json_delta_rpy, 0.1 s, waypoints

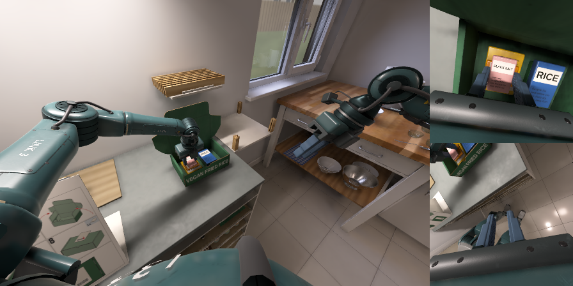R 453 -163 276, 1 41 -91, 46 -81 -36, 22. L 555 227 59, 15 15 -98, 72 -70 0, 42. Base. Head 12 40. Camera 113 18 558, 75 15 -64, 20 -98 0

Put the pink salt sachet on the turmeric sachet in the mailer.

{"right": {"position": {"x": -0.1, "y": -0.4, "z": 0.0}, "rotation": {"roll": 0.1, "pitch": -0.4, "yaw": 0.0}}, "left": {"position": {"x": -0.4, "y": 0.8, "z": -9.5}, "rotation": {"roll": -0.1, "pitch": -0.3, "yaw": -0.1}, "grip": 0.36}, "base": {"forward": 0.0, "left": 0.2, "turn_left": 0.0}, "head": {"pan": -0.2, "tilt": 0.0}}
